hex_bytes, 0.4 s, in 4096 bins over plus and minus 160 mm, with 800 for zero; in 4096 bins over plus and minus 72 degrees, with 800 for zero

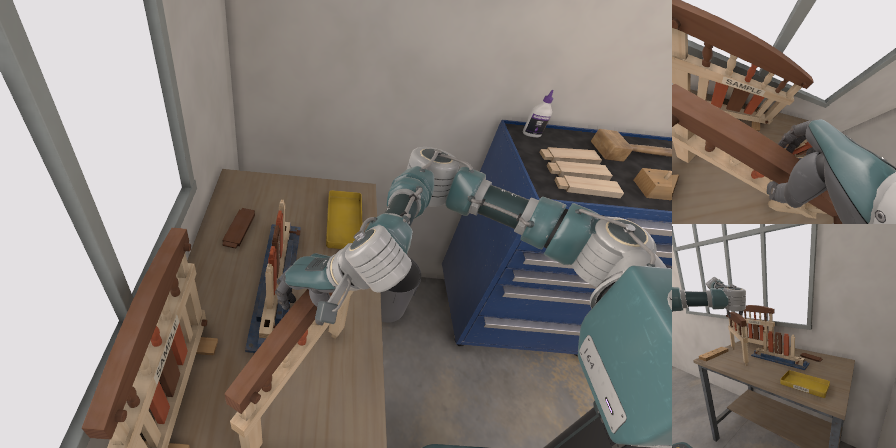R 3 638 432, 0 100 0, -85 0 52, 51, tips 15 14 124, 24 80 126, 6 80 125, -10 40 66, -21 39 59. Base. Camera 951, 6 70 71, 100 -9 0

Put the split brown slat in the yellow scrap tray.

80480565B8008008006C6800800800800800800800800800800800800800800800800800800
